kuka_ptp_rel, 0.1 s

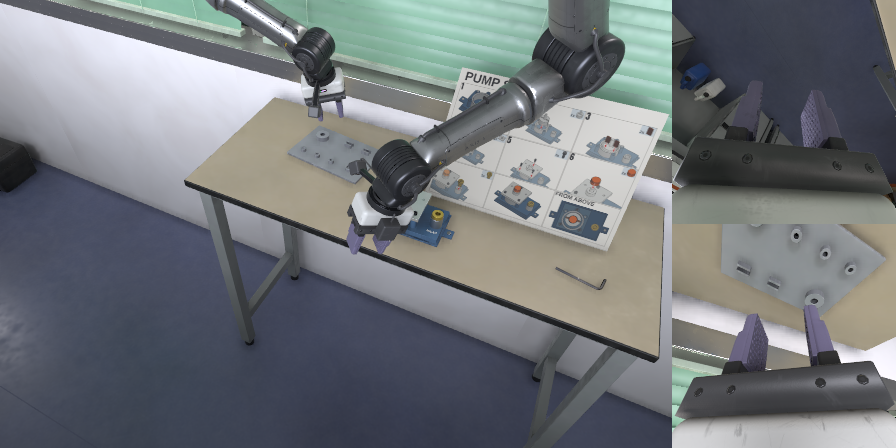R joints 0 45 -108 109 1 -60 -121, -111 -206 149, -25 3 -97, 65 -73 -20, 40. L joints -35 9 -21 109 1 -58 77, 162 127 149, 20 -19 -96, -81 53 -27, 42. Torso joints 763. Base. Camera 624 460 798, -51 -45 -73, -66 75 0

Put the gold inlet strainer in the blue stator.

R: PTP_REL {A1 -0.01, A2 0.37, A3 0.01, A4 0.12, A5 -0.06, A6 0.23, A7 0.16}
